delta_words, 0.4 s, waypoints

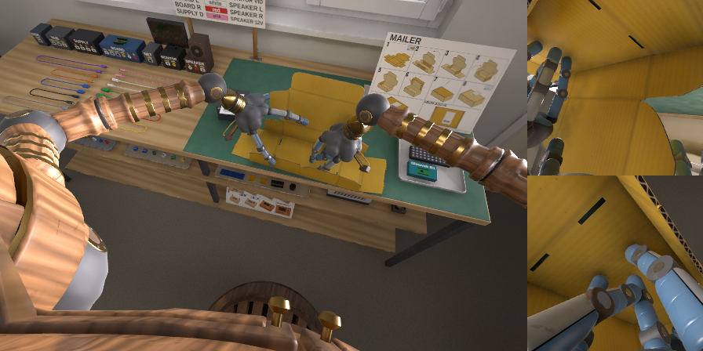R 212 751 512, -25 97 8, -93 -26 26, 0, tips 0 27 161, 26 4 188, -1 35 190, -31 4 189. L 48 686 607, 68 73 11, -72 63 30, 195, tips 0 117 175, 122 0 173, 0 -116 175, -118 0 174. Base. Camera 1543, 0 86 52, 100 0 0

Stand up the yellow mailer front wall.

R left 2 down 8 near 2 tipnear 1t500501499i516502504m500497500r493497502 L down 10 tipaway 0t500500500i493500502m500500500r503500502 B500500500
